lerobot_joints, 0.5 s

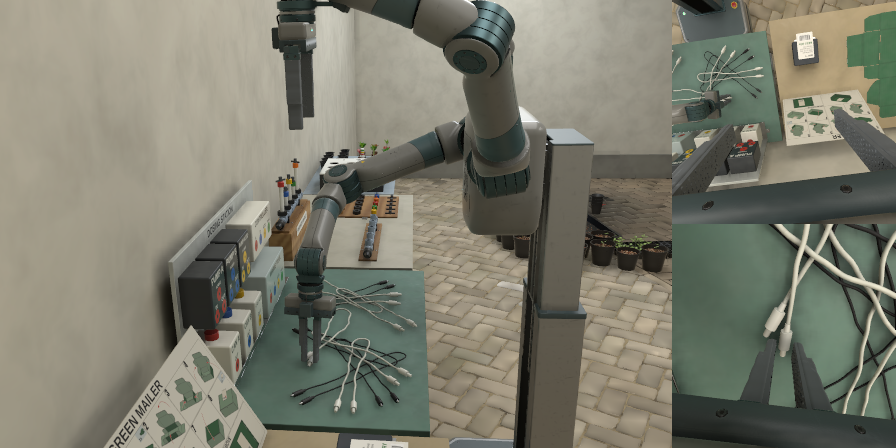R joints 73 -7 -110 73 77 -60 5, 540 190 26, 2 15 -99, -99 16 0, 21. L joints -12 135 28 75 132 -109 9, 479 511 713, 0 0 -100, 0 100 0, 128. Torso joints 828. Base. Camera 288 1671 887, 11 -94 -31, -99 -11 -3
{"right_j1.pos": 73.3, "right_j2.pos": -6.5, "right_j3.pos": -109.6, "right_j4.pos": 73.4, "right_j5.pos": 77.4, "right_j6.pos": -59.8, "right_j7.pos": 4.5, "right_grip.pos": 16, "left_j1.pos": -11.6, "left_j2.pos": 135.1, "left_j3.pos": 28.3, "left_j4.pos": 75.3, "left_j5.pos": 131.8, "left_j6.pos": -108.7, "left_j7.pos": 8.9, "left_grip.pos": 100, "t1.pos": 827.9, "forward.pos": 0.0, "left.pos": 0.0, "turn_left.pos": 0.0}

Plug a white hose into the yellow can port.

{"right_j1.pos": 72.4, "right_j2.pos": -5.8, "right_j3.pos": -110.3, "right_j4.pos": 74.5, "right_j5.pos": 75.8, "right_j6.pos": -59.2, "right_j7.pos": 5.6, "right_grip.pos": 16, "left_j1.pos": -11.6, "left_j2.pos": 135.1, "left_j3.pos": 28.3, "left_j4.pos": 75.3, "left_j5.pos": 131.9, "left_j6.pos": -108.7, "left_j7.pos": 8.9, "left_grip.pos": 100, "t1.pos": 827.9, "forward.pos": 0.0, "left.pos": 0.0, "turn_left.pos": 0.0}
